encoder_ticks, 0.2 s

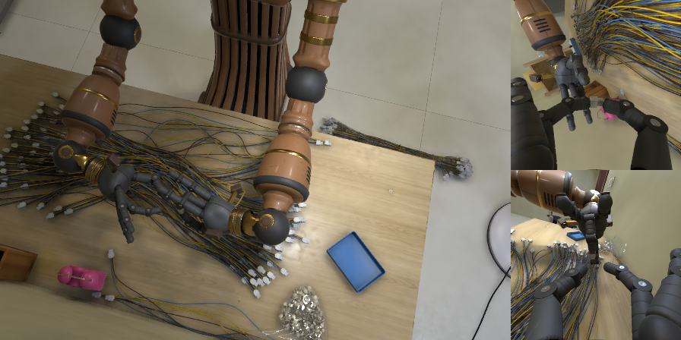R joints 25 1 65 85 -79 -21, 639 -16 151, 19 98 -10, 91 -14 39, 24, tips 0 -22 145, 23 102 129, 0 19 147, -23 102 129. L joints 34 1 60 -110 92 69, 644 34 144, 1 -93 -37, 42 34 -84, 16, tips 0 19 129, 23 -99 133, 0 -15 131, -23 -96 135. Torso joints 749. Camera 790 251 1056, -30 -7 -95, -26 97 1
2336,2056,2792,3013,1147,1805,24,0,-22,145,23,102,129,0,19,147,-23,102,129,2439,2064,2733,794,3093,2834,16,0,19,129,23,-99,133,0,-15,131,-23,-96,135,749

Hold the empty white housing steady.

2336,2056,2792,3012,1147,1805,24,0,-22,145,23,102,129,0,20,146,-23,102,129,2440,2048,2723,783,3084,2834,13,0,17,128,23,-99,133,0,-13,130,-23,-99,133,749
